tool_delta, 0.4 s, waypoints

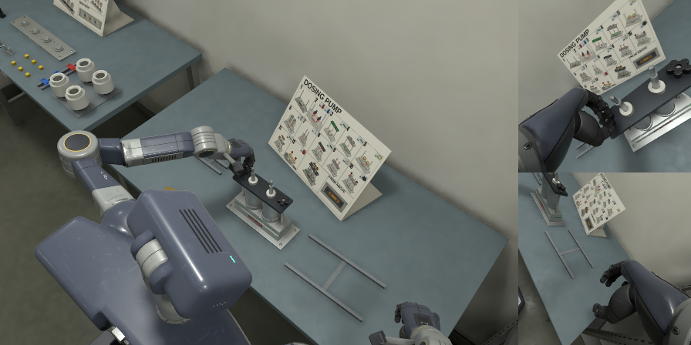R 319 1008 313, 0 100 -1, 21 1 98, 43, tips 15 18 124, 23 76 125, 7 76 125, -10 40 66, -21 39 60. L -58 1064 823, 0 100 0, -71 0 -70, 17, tips 17 -30 124, 24 -63 125, 5 -62 124, -10 -41 58, -21 -40 52. Base. Camera 2123, 0 79 61, 100 0 0

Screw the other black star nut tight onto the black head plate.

R500500500500500500501t500500500i500500500m500500500r500500500l500500500 L501499500500500543484t501464483i496520492m501514493r499499499l500499499 B500500500
